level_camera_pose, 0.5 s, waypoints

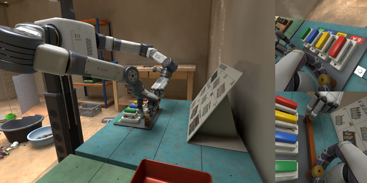R 29 275 635, -1 100 0, 80 0 60, 20, tips 14 29 124, 24 64 125, 6 63 125, -10 41 57, -22 41 51. L 100 276 823, 1 100 0, 73 -1 69, 19, tips 17 -29 124, 24 -63 125, 6 -64 125, -10 -43 56, -22 -42 51. Base. Camera 1138, -1 25 97, 100 5 0
R507569409499600500580500560020t500500500i500500500m500500500r500500500l500500500 L525569456501600500573499569019t500500500i500500500m500500500r500500500l500500500 B500500500

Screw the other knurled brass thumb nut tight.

R507569409500600500600500500005t505518495i499492498m501493497r500502499 L525569455500600500591500458004t497482494i499508497m500508497r500500501
